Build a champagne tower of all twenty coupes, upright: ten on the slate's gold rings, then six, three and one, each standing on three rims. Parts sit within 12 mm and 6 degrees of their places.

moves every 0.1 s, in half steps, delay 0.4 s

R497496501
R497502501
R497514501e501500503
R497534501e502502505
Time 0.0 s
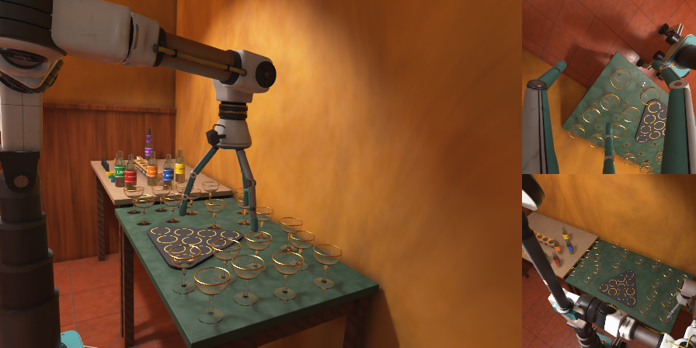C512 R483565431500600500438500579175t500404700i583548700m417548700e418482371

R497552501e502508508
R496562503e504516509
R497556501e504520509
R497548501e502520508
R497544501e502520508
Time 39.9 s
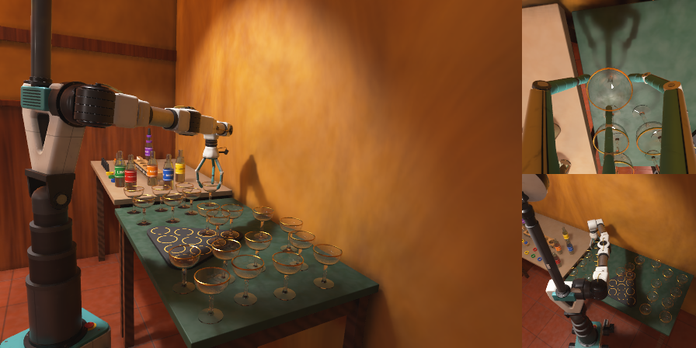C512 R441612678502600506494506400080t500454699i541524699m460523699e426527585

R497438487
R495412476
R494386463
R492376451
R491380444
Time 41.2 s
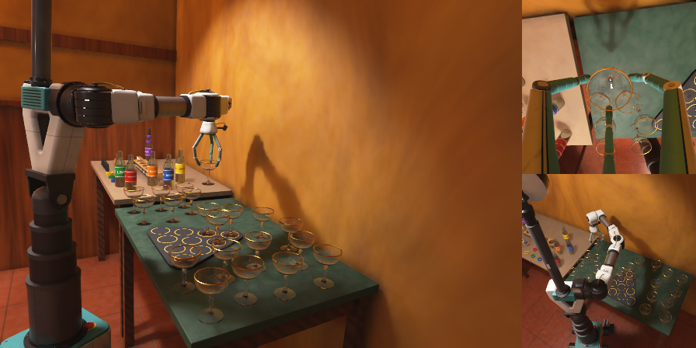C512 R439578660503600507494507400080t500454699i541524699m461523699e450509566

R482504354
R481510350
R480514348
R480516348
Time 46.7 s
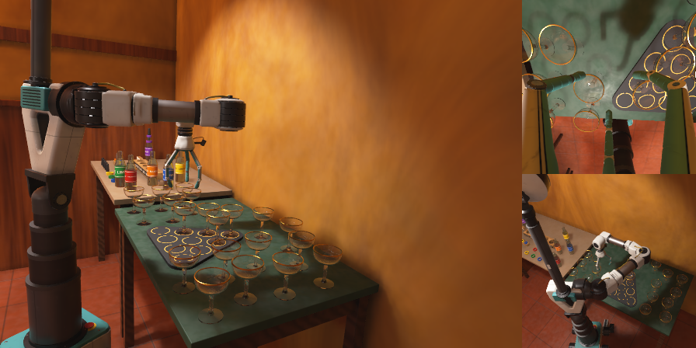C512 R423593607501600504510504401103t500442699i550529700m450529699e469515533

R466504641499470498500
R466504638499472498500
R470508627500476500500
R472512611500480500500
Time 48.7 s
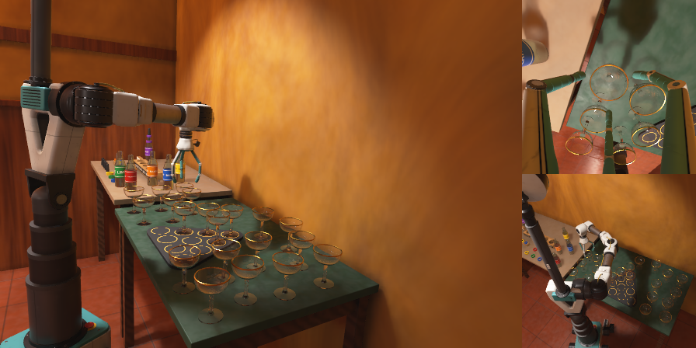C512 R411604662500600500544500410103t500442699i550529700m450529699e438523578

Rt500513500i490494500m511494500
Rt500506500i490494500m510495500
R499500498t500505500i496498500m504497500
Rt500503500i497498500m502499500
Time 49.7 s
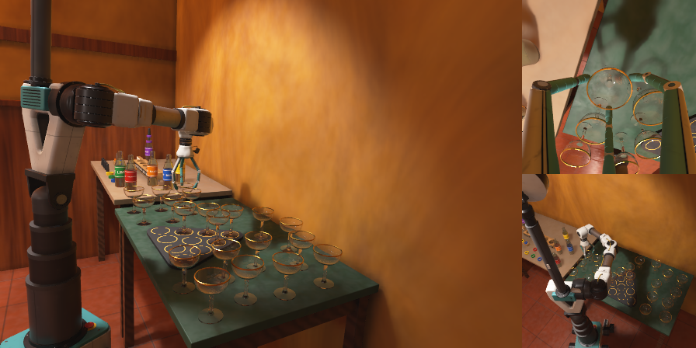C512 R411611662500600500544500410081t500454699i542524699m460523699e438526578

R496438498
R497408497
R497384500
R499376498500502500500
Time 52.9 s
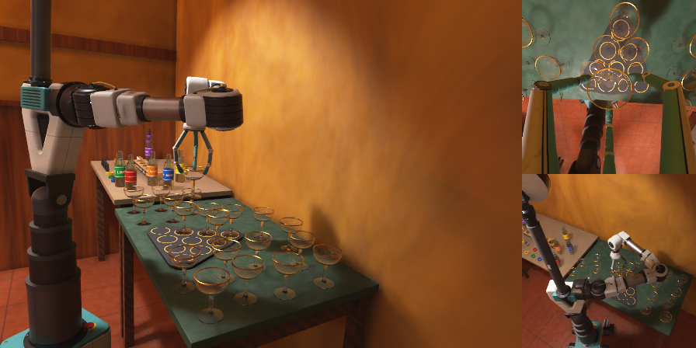C512 R440571559500600501507501400079t500455699i542523700m461523699e470511475

R497614497
R496600498500502500500
R497574500
R496550498
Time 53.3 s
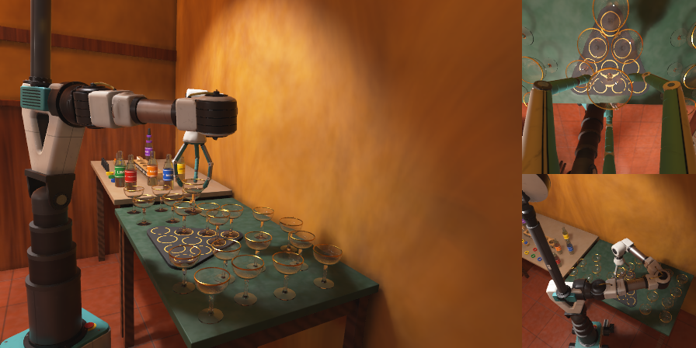C512 R442584554500600500503500400079t500455699i542524700m461523699e468515469

R497528500
hold
R497502500
hold
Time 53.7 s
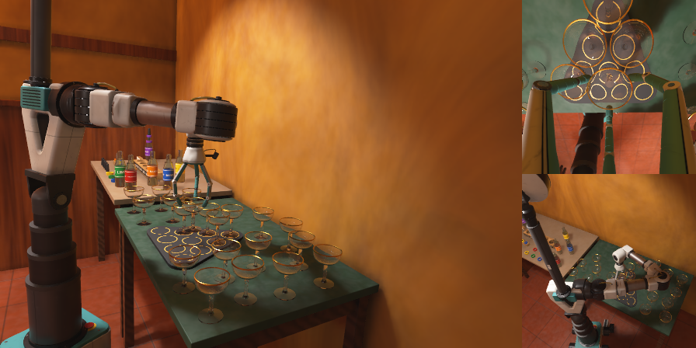C512 R442600553500600499502499400079t500455699i542524700m461523699e468517470

hold
R496506501
R497516503i483491498m515490498
R497522503
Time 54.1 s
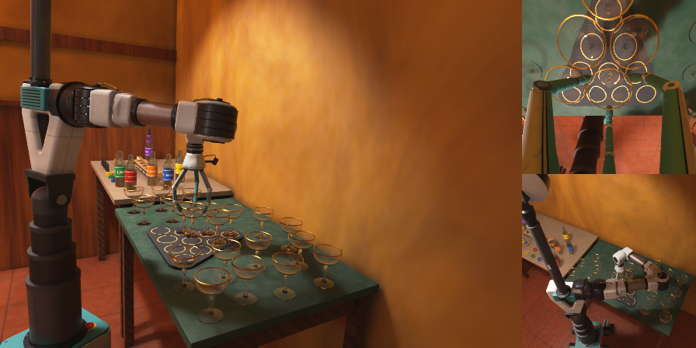C512 R442603553500600500502500400079t500455699i542524700m461523699e468518470

R497524503
R496520501
R496516501
R497510500
hold
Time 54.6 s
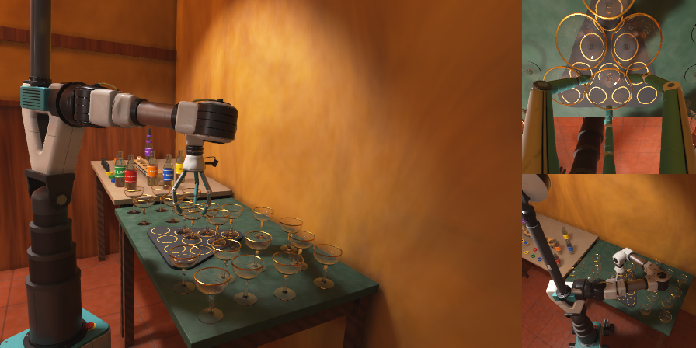C512 R442605554500600500502500400079t500455699i541524700m460523699e469518471

hold
hold
R497498500t500506499i492495499m508495499
Rt500499500i500500501m500500501
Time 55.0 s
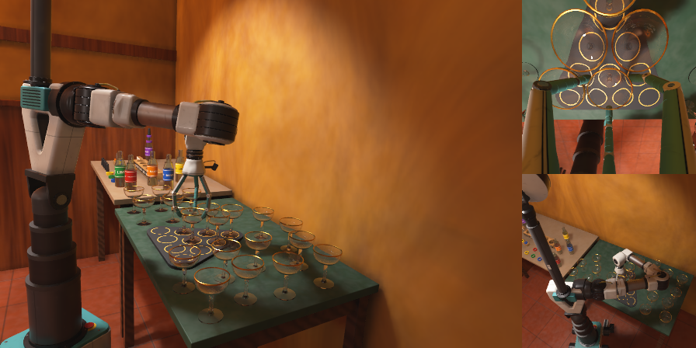C512 R442608554500600500502500400079t500455699i541524700m461523699e469519471

R497496500i501501500m499500500
Rt500499500i501501500m498501500
Rt500498500i501501500
R497494500t500497500i502501500m498501500
R497484500t500495500i504502500m496502500
R499472498i503501500
R505452496t500497501i501500500
R515436490t500498501i501500500m498501500
R540430476t500494501i504502500m495503500
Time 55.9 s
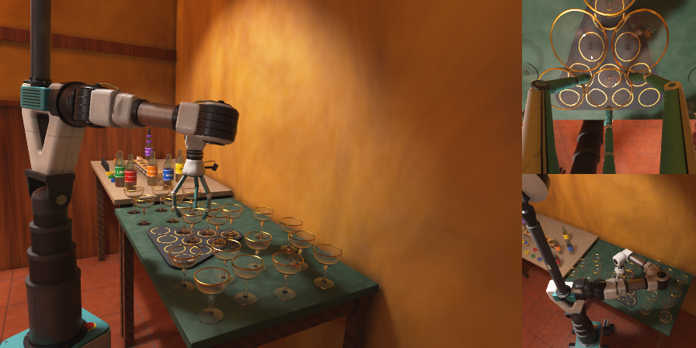C512 R442608554500600500502500400087t500451699i544526700m458525700e469519471

R566434464t500495500m495503500
R593448448
R609462440
R620476433
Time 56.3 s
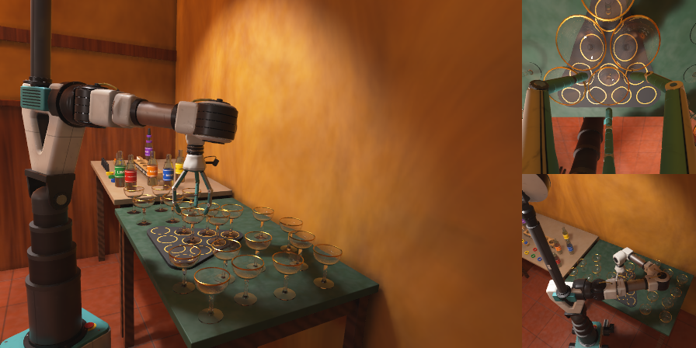C512 R443601553500600500502500400094t500446700i546527700m454526700e468517468

R623484431e461500431
R625490431
R627494430
R628498431
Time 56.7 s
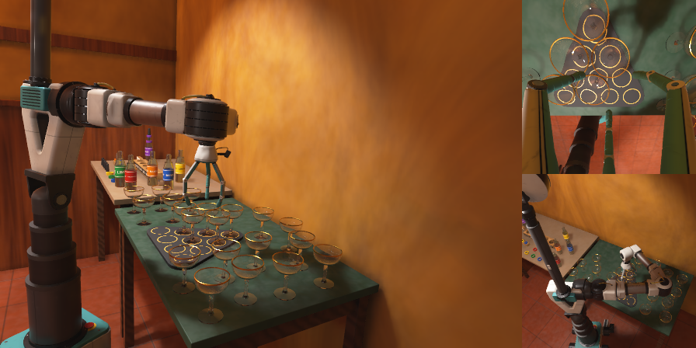C512 R458593545500600500502500400103t500442700i550529700m450529700e462516455

R627500430
R627500430
R625500431
R625500431
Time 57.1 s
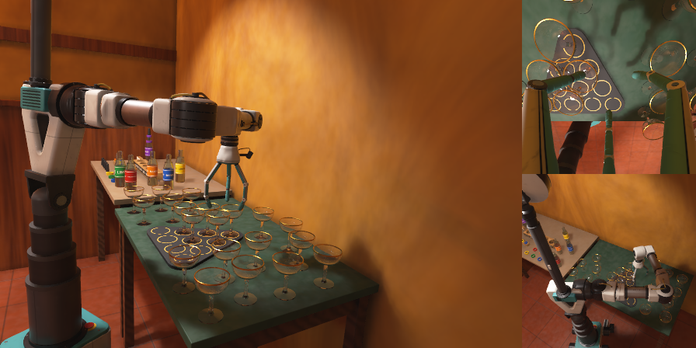C512 R478592535499600500502500400103t500442700i550529700m450529700e457515448

R625500431500500497500
R627500430
R627500430
R627500432
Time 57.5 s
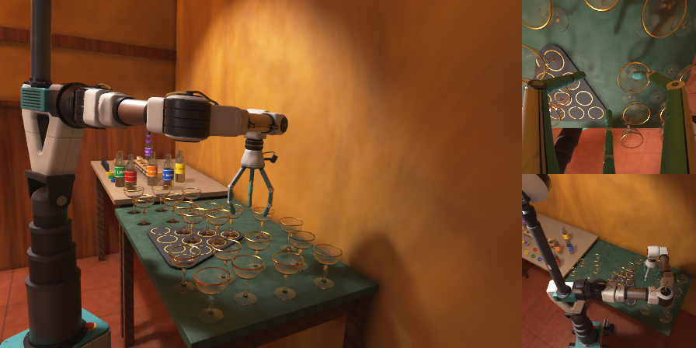C512 R499593524499600500502500400103t500442700i550529700m450529700e456515446

R627500432
R625502431
R624504432
R615506437500500497500e543508574
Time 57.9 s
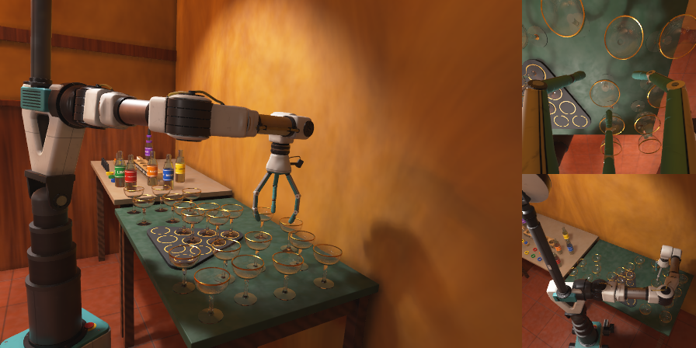C512 R519593513499600500502500400103t500442700i550529700m450529700e458515449

R602510443e541506581
R581520453e537508579
R562528465e530512574
R537532479e523512557
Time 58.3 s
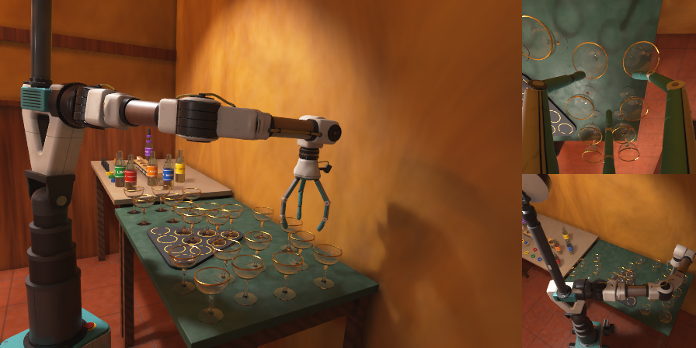C512 R540594502499600500502500400103t500442700i550529700m450529700e463516458

R519526489
R503516495
R497506497
hold
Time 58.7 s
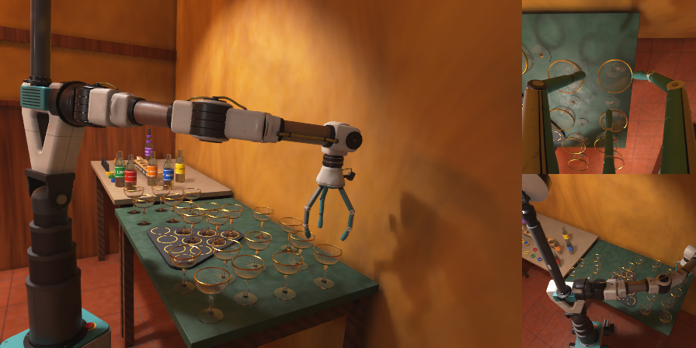C512 R553598495499600500502500400103t500442700i550529700m450529700e468517468

hold
hold
hold
hold
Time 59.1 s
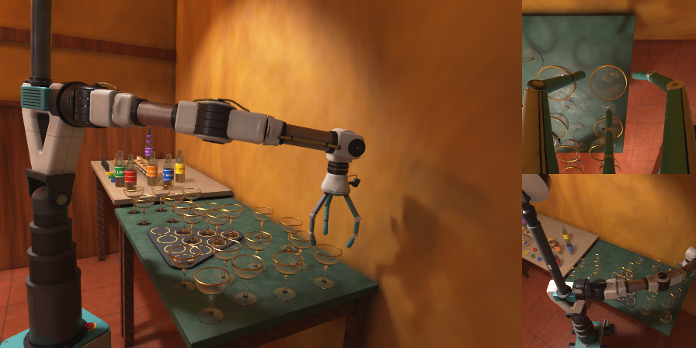C512 R556601494500600500502500400103t500442700i550529700m450529700e468517470

R493496501
R490494501
hold
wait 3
R493508501
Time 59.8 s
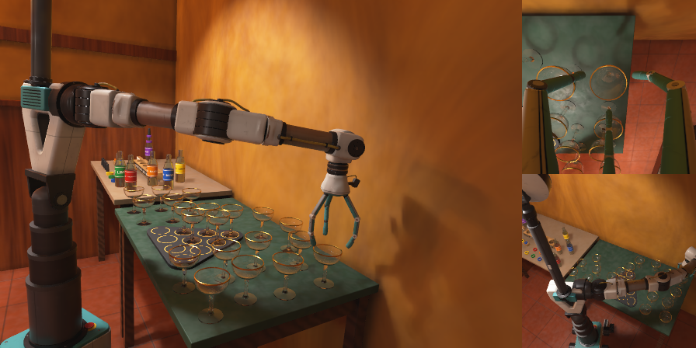C512 R555601494500600500502500400103t500442700i550529700m450529700e468517469

R493520501
R493538501
R494546500
R494542500
R494532500t500503500i498499500m502499500
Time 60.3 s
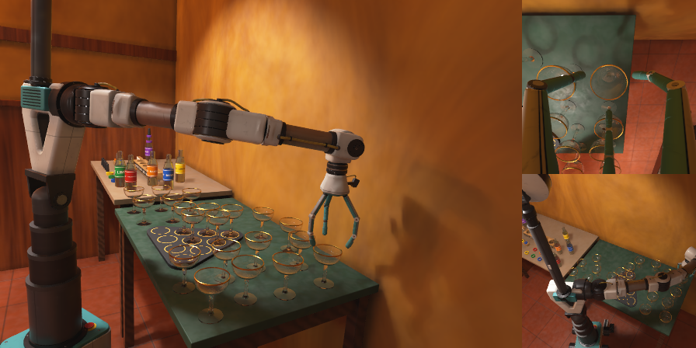C512 R555603494500600500502500400103t500442700i550529700m450529700e468518469

Rt500508500i493496500m507496500
R494508500t500512500i490494500m510494500
Rt500511500i490494500m510494500
Rt500504500i496498500m505497500
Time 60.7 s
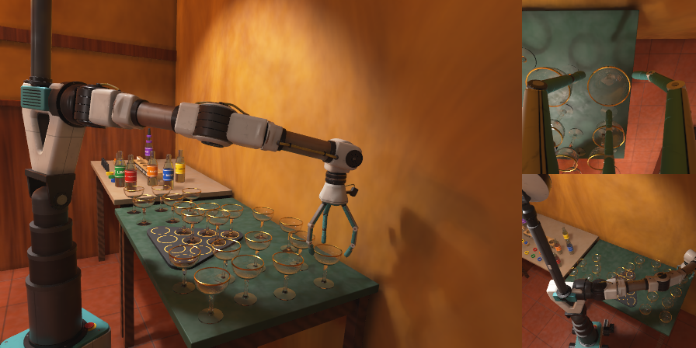C512 R555610494500600500502500400102t500442700i550529700m450529700e468520470

Rt500507499i490494499m509495499
Rt500512498i484490497m515491497
Rt500512498i484490497m516491497
Rm515491498
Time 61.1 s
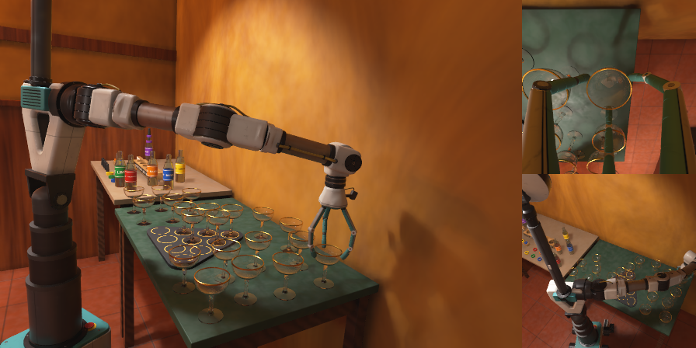C512 R555611494500600500502500400083t500452700i542525700m458524700e468520470

R493494501
R493484501
R493468501m515492498
R490438501
R485410505
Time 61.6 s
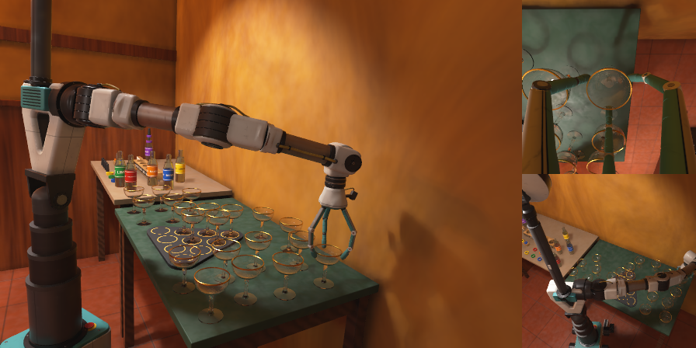C512 R555611494500600500502500400081t500453699i541524699m460523699e468520470

R478384506
R474372507
R468376509
R462388511
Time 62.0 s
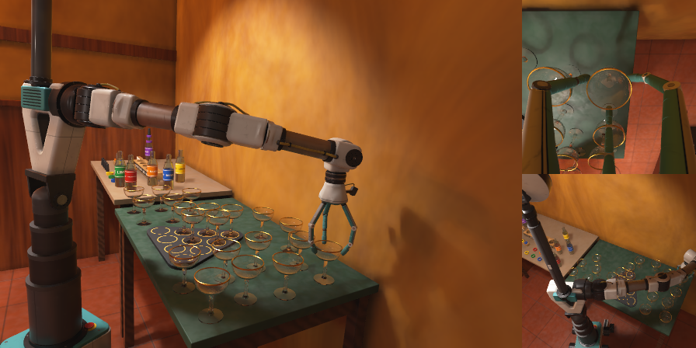C512 R554604494500600500502500400081t500453699i541524699m460524699e468518468

R451406516
R439420521
R421436528
R407448533
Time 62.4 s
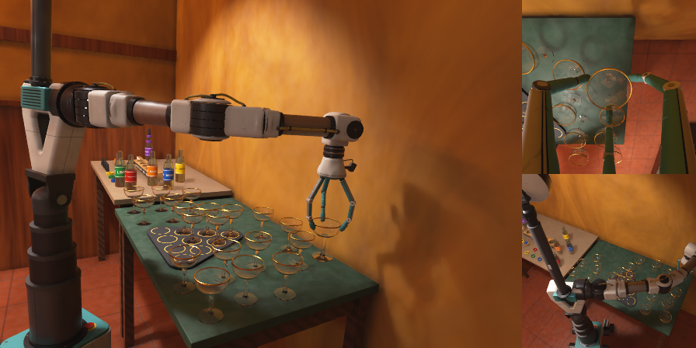C512 R551586496501600500502500400081t500453699i541524699m460524699e465515463

R389460540
R378470545e472512450
R366482550e471514451
R360490552e472516455
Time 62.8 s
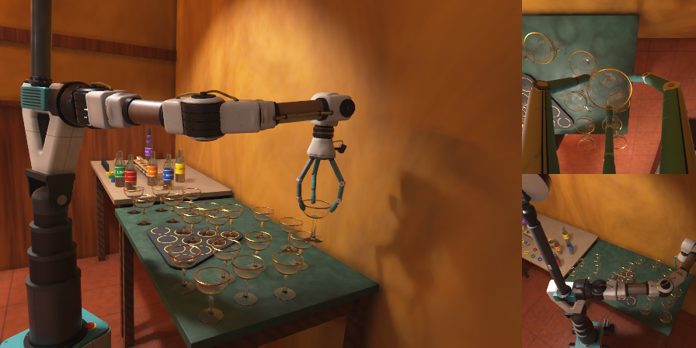C512 R540575500501600500502500400081t500453699i541524699m460524699e462514455

R357496555e472514461
R356500554e477512467
R356504554e479510473
R356508554e482508479
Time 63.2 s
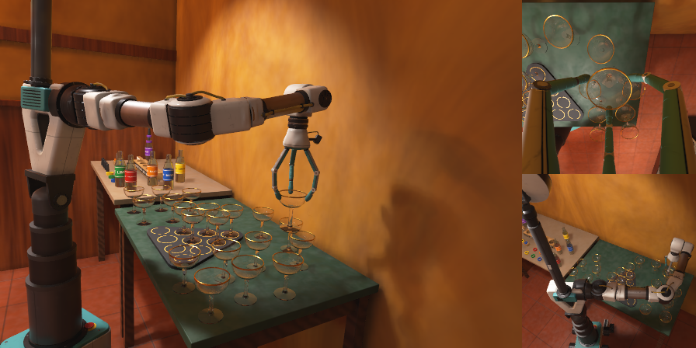C512 R521572507501600500502500400081t500453699i541524699m460524699e456516446

R357516552e486506483
R359524554e491504489
R363536553m514491498e496502495
R366546550e499502498
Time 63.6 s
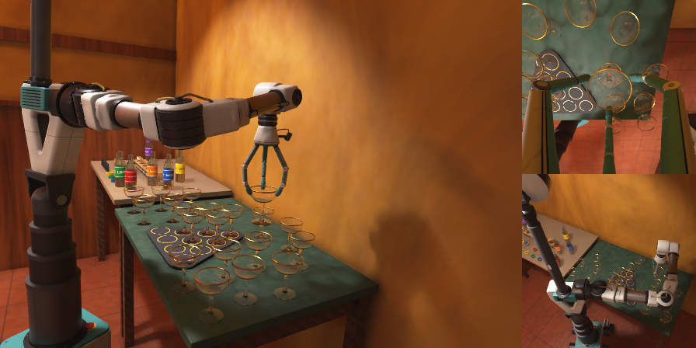C512 R499573516501600500502500400081t500453699i541524699m460524699e452518441

R375558545500500503500e503500503
R385568541e508498506
R395578538e510496512
R404584536e515496514
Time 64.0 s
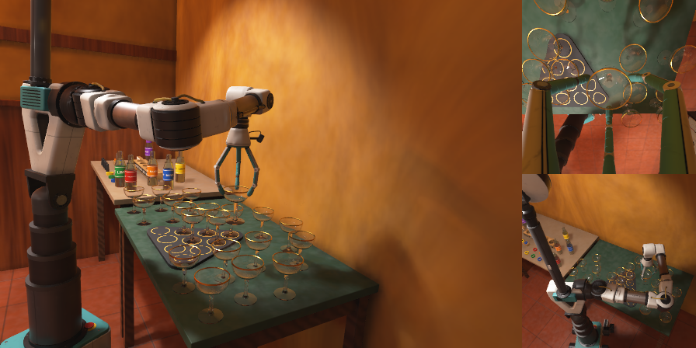C512 R477578525501600500502500400081t500453699i541524699m460523699e451519440

R424582529e515498514
R445574519e510500512
R468558509e505500506
R484542503e501500502
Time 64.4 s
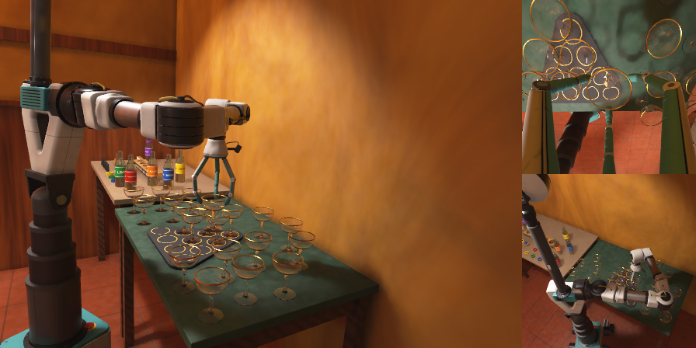C512 R460590531501600499502499400081t500453699i541524699m460523699e453518443

R493524501e497500497
Re496500495
hold
hold
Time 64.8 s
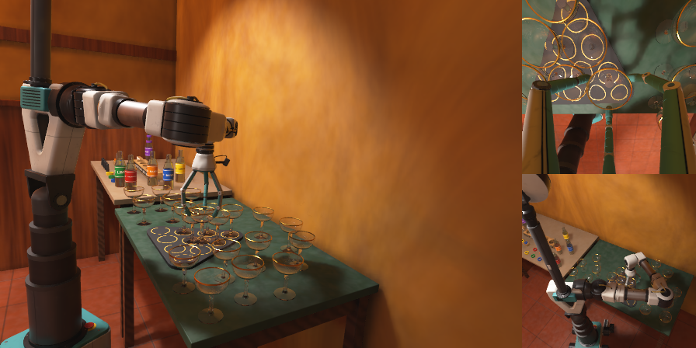C512 R453601533500600500502500400081t500453699i541524699m460523699e455518446

hold
hold
hold
R500496500
R503498500
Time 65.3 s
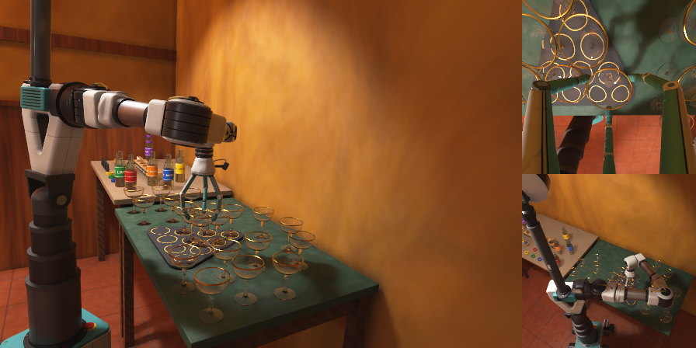C512 R453603534500600500502500400081t500453699i541524699m460523699e455518446

hold
hold
R497496500
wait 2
R497506500
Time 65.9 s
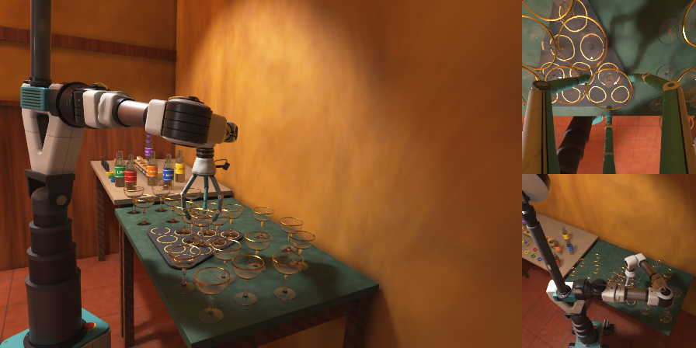C512 R454603534500600500502500400081t500453699i541524699m460523699e455518446

R496516501
R496524501
R497524500
R497520500
R497516500
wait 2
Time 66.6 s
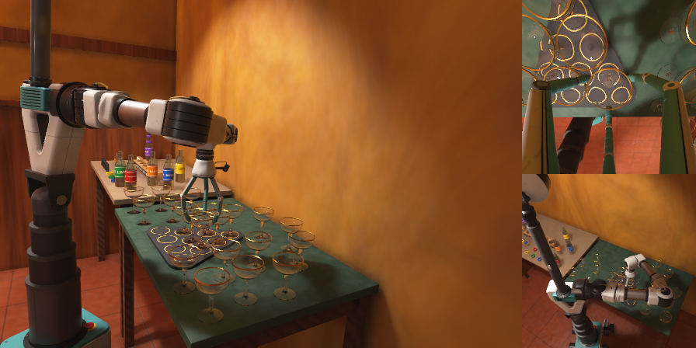C512 R454606534500600500502500400081t500453699i541524699m460523699e456518447

hold
Rt500508500i488493499m511493499
Rt500503500i496498500m504498500
R497496500t500499500i501500500m499500500
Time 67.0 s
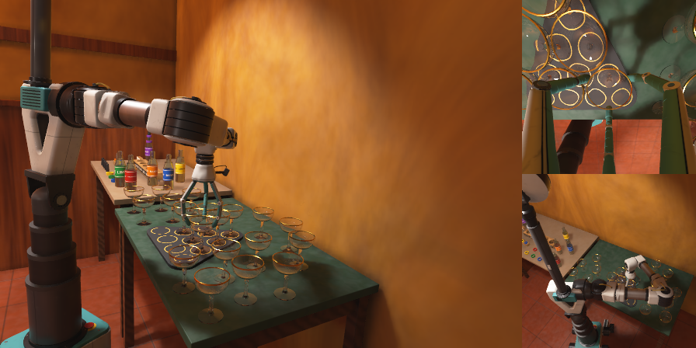C512 R454608534500600500502500400081t500454699i541524699m460523699e456518447

Rt500499500i501501500m499501500
Rt500498500i502501500m499501500
R497494500t500498500i502501500m498501500
R497488500t500496500i504502500m496502500
R497480500t500496500i503501500m497502500
R497462500m498501500
R497446500t500498500i501501500m498501500
R497432500t500494500i505503500m495503500
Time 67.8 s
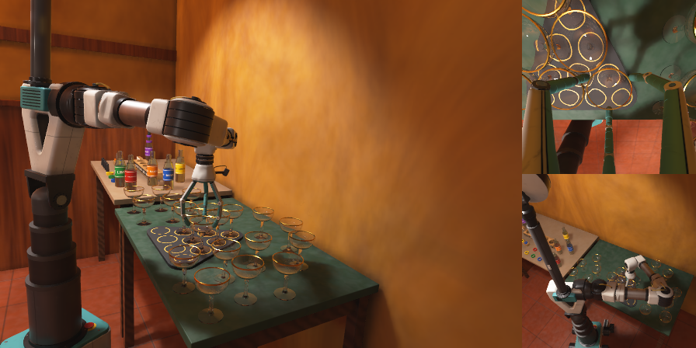C512 R454608534500600500502500400087t500450699i544526700m457525699e456518447

R497426500
R497436500e494504490
R497452500e495504491
R497472500e496504493
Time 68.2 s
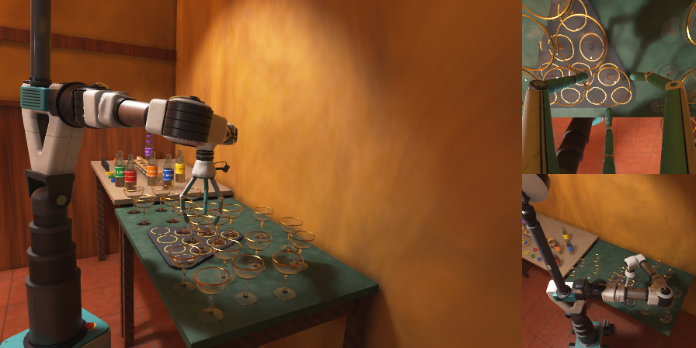C512 R454602534500600500502500400094t500447699i546527700m454527699e455517446

Re498502494
hold
hold
hold
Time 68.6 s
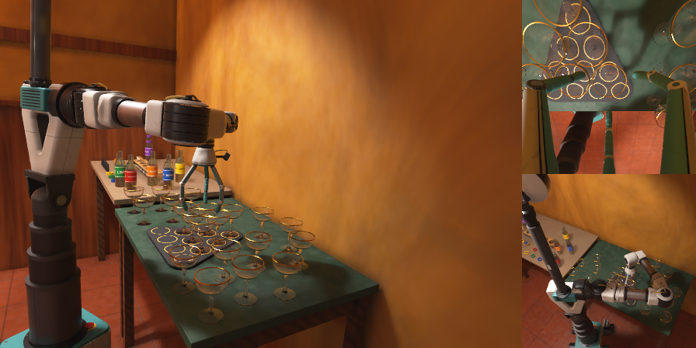C512 R454593534500600500502500400104t500442699i550529700m450529699e455518445

B499500499
B495499489
B487497472
R496496496 B479495456
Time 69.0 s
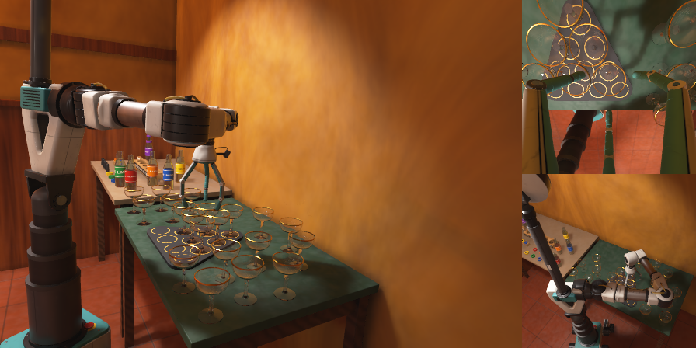C512 R454592534500600500502500400104t500442699i550529700m450529699e455518445

B474494448
B475495450
B482496462
B491498481
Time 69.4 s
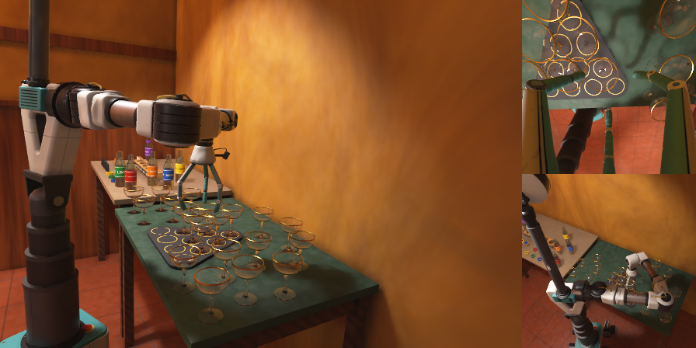C512 R453592520500600500495500400104t500441699i550529700m450529699e447518431

hold
hold
hold
hold
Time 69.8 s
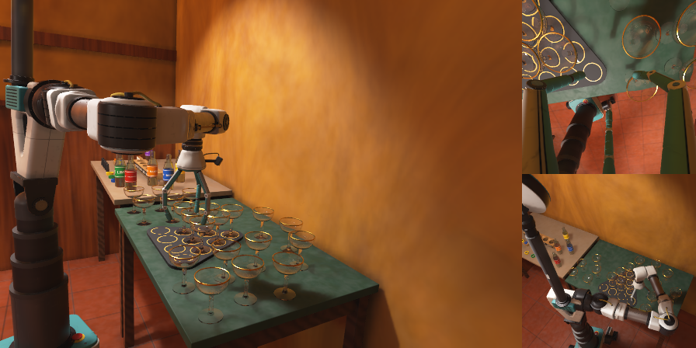C512 R449592498500600501483501401104t500441699i550529700m450529699e434518412

hold
R494498511
R486498524
R473498553
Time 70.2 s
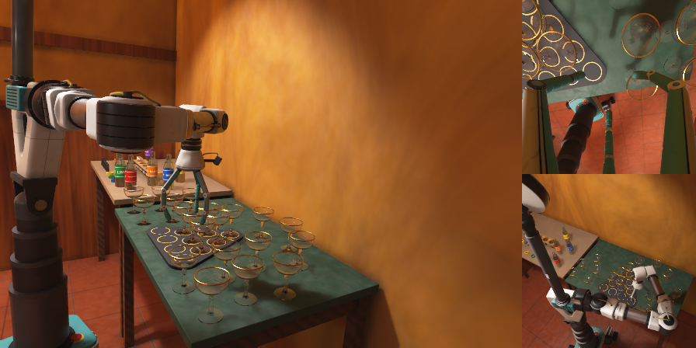C512 R449592499500600500484500401104t500441699i550529700m450529699e434518412

R465498579
R454498606
R444498624
R439498633
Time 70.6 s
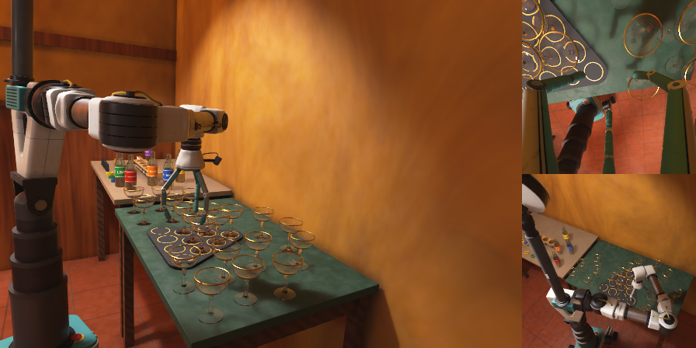C512 R448592502500600500484500401104t500441699i550529700m450529699e437517415

R436498638e584484651
R437498639e572484660
R437498639
R439500638
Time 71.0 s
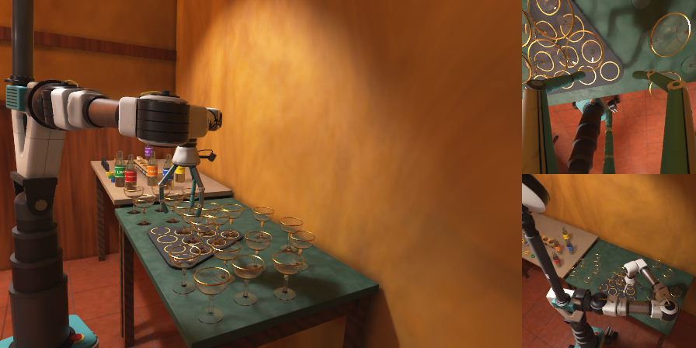C512 R440592520500600500484500401104t500441699i550529700m450529699e452516433

R436500638
R436500638
R436500638
R436500638e496498658
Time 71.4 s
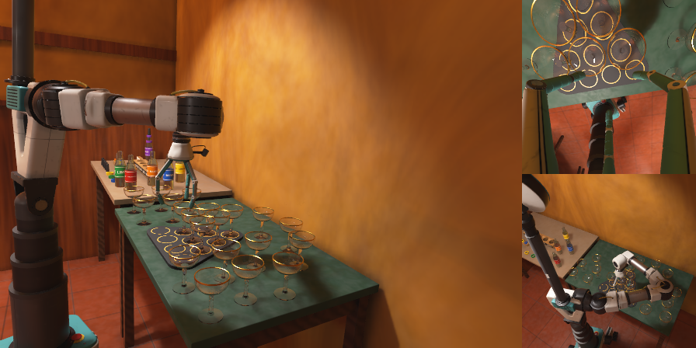C512 R431592542500600499484499401104t500441699i550529700m450529699e463513461

R436500638e487496651
R436500638
R439500638
R439500638
